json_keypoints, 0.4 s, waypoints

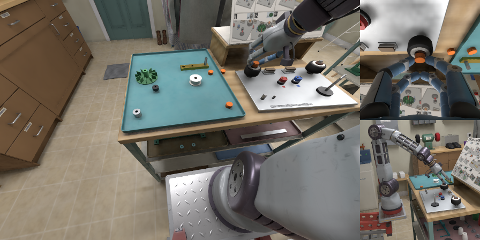R 725 -179 84, 58 -8 -81, 8 100 -5, 20, tips 18 -18 147, 18 19 147, -18 7 143, -18 -8 143. Base. Camera 318 179 317, 57 -9 -81, -16 -99 0
{"arm": {"points": [655.5, -169.3, 182.1, 723.1, -199.2, 85.4, 726.2, -159.0, 83.6], "thumb": [18.3, -17.9, 147.0], "index": [18.4, 18.5, 146.9], "middle": [-18.4, 7.4, 143.0], "ring": [-18.4, -8.2, 142.8]}, "base": [0.0, 0.0, 0.000]}

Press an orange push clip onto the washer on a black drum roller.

{"arm": {"points": [652.6, -165.7, 199.6, 719.5, -202.1, 102.9, 723.0, -147.8, 100.3], "thumb": [18.2, -24.2, 146.1], "index": [18.4, 25.7, 146.4], "middle": [-18.4, 21.3, 145.6], "ring": [-18.4, -21.3, 145.3]}}
